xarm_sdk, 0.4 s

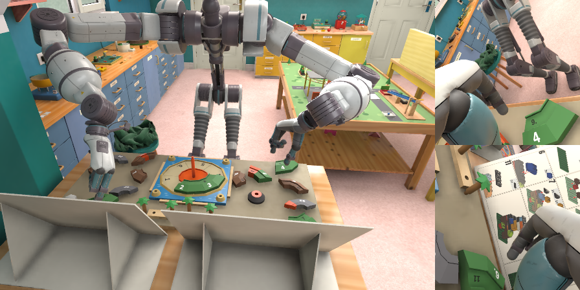R 817 -272 80, 27 -35 -90, 80 60 1, 35, tips 21 20 153, 21 97 155, 9 54 93. L 561 306 92, 12 -23 -97, 83 56 -3, 36, tips 21 -19 153, 22 -97 155, 9 -54 92. Base. Camera 1430 183 648, -85 -10 -52, -12 99 0
right.set_servo_cartesian([816.6, -272.4, 79.9, 179.3, 26.1, 126.3])
right.set_gripper_position(253)
right.move_thumb(21.3, 19.7, 153.3)
right.move_index(21.3, 96.9, 154.6)
right.move_middle(8.6, 54.2, 92.7)
left.set_servo_cartesian([561.3, 306.1, 91.6, -178.4, 15.0, 124.4])
left.set_gripper_position(259)
left.move_thumb(21.5, -18.8, 153.3)
left.move_index(21.6, -96.9, 154.9)
left.move_middle(8.9, -54.1, 92.4)
base.move(0.0, 0.0, 0.0)

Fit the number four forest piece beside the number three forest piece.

right.set_servo_cartesian([816.3, -272.7, 79.8, 179.3, 26.1, 126.3])
right.move_thumb(21.3, 20.4, 153.3)
right.move_index(20.6, 96.4, 154.6)
right.move_middle(8.7, 54.7, 92.2)
left.set_servo_cartesian([545.7, 336.9, 79.2, -178.0, 13.8, 110.7])
left.set_gripper_position(260)
left.move_thumb(21.5, -18.9, 153.3)
left.move_index(21.2, -96.8, 154.9)
left.move_middle(8.9, -54.3, 91.8)
base.move(-0.1, 0.2, 0.0)
